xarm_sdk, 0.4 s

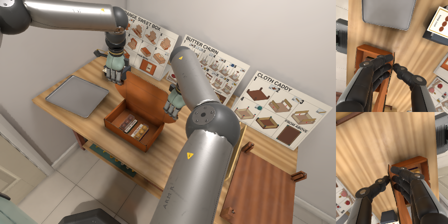R 673 -54 203, 0 0 -100, -97 26 0, 2, tips 0 -13 145, 23 6 147, 0 7 147, -23 10 147. L 673 258 206, 0 -1 -100, 97 25 0, 2, tips 0 10 146, 23 -6 147, 0 -9 146, -23 -11 147. Base. Camera 193 -161 828, 59 17 -79, 49 -85 19
right.set_servo_cartesian([672.7, -53.7, 203.1, 180.0, 0.0, -105.0])
right.set_gripper_position(16)
right.move_thumb(0.0, -12.9, 144.9)
right.move_index(23.0, 5.9, 146.7)
right.move_middle(0.0, 7.2, 146.6)
right.move_ring(-23.0, 9.6, 146.8)
left.set_servo_cartesian([673.2, 258.0, 206.0, -179.9, 0.3, 104.4])
left.set_gripper_position(13)
left.move_thumb(0.0, 10.4, 145.6)
left.move_index(23.0, -6.3, 146.8)
left.move_middle(0.0, -9.1, 146.2)
left.move_ring(-23.0, -11.0, 147.0)
base.move(0.0, 0.0, 0.0)

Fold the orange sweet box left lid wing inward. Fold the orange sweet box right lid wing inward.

right.set_servo_cartesian([651.6, -40.1, 202.2, 179.6, -0.1, -138.2])
right.set_gripper_position(4)
right.move_thumb(0.0, 14.3, 128.5)
right.move_index(23.0, -7.8, 139.6)
right.move_middle(0.0, -6.2, 139.5)
right.move_ring(-23.0, -4.5, 139.5)
left.set_servo_cartesian([652.5, 243.7, 206.1, -179.3, 0.0, 138.1])
left.set_gripper_position(0)
left.move_thumb(0.0, -3.7, 139.3)
left.move_index(23.0, 1.5, 143.7)
left.move_middle(0.0, -3.2, 143.6)
left.move_ring(-23.0, -3.4, 143.7)
base.move(-0.1, 0.0, 0.0)
